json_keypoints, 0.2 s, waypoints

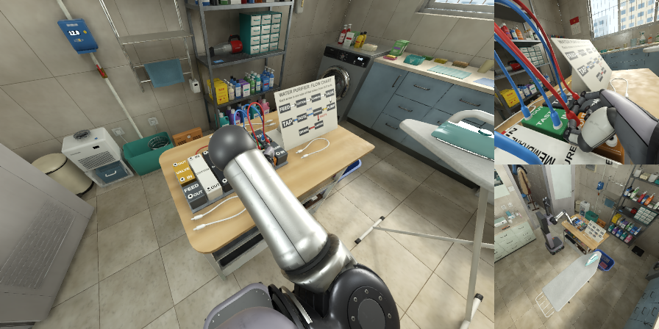R 590 -353 858, 88 7 -47, 11 -99 6, 3, tips 15 28 91, 21 47 92, 5 38 53, -8 36 47. Base. Head -28 48. Camera 120 -37 1375, 59 -32 -74, -47 -88 0
{"arm": {"points": [484.2, -362.0, 914.2, 588.5, -342.2, 857.2, 591.0, -364.7, 858.6], "thumb": [14.9, 27.5, 90.8], "index": [20.6, 47.4, 91.9], "middle": [5.5, 38.1, 53.0], "ring": [-8.5, 36.4, 46.6]}, "base": [0.0, 0.0, 0.000], "head": [-0.494, 0.836]}

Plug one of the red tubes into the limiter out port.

{"arm": {"points": [484.1, -363.2, 912.8, 588.4, -344.8, 855.6, 590.7, -364.7, 856.8], "thumb": [14.7, 37.4, 86.0], "index": [17.4, 39.2, 86.2], "middle": [5.5, 38.0, 52.7], "ring": [-8.4, 35.6, 47.1]}, "head": [-0.492, 0.836]}
